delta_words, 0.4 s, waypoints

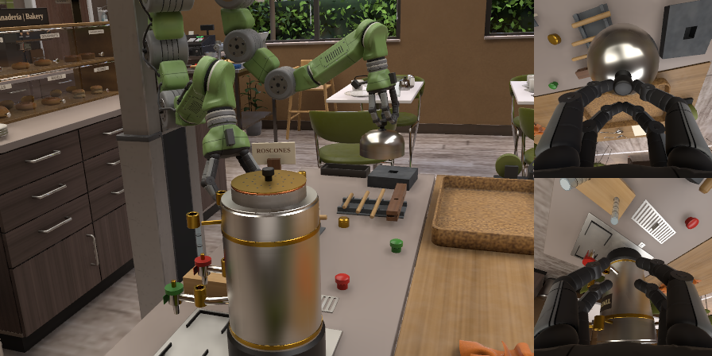R -81 358 1026, 13 92 -37, 95 -1 32, 35, tips 19 -25 147, 18 26 146, -18 25 147, -18 -24 147. L 341 331 1595, 17 98 -12, 57 0 82, 21, tips 19 18 146, 18 -19 146, -18 -5 146, -18 5 146. Base. Camera 1331, -1 29 96, 100 5 0

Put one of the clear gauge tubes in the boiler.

R left 19 down 38 away 28 tipnear 2 ccw 6 open 1t500499500i500500500m500500500r500500500 L up 1 close 15t500479491i500533483m500528481r500470480 B500500500
